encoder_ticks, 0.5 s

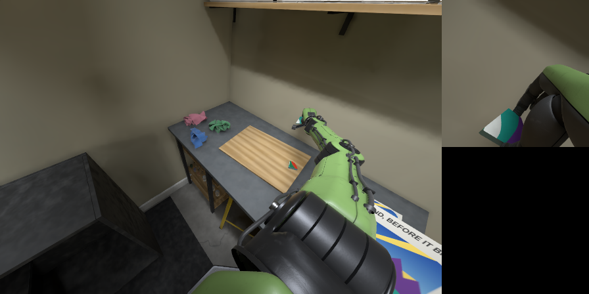R joints 3 70 35 -7 71, 357 -893 185, 25 -55 -80, 47 -65 59, 24, tips 14 20 124, 15 73 125, 6 45 63, -10 43 55. Torso joints 749. Base. Head -40 45. Camera 111 -58 690, 54 -45 -71, -64 -77 0
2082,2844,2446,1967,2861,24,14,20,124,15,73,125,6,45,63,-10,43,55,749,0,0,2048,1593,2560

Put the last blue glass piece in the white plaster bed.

1823,2913,2366,2396,2855,8,15,31,122,16,62,123,6,45,63,-10,42,56,749,0,0,2048,1595,2560
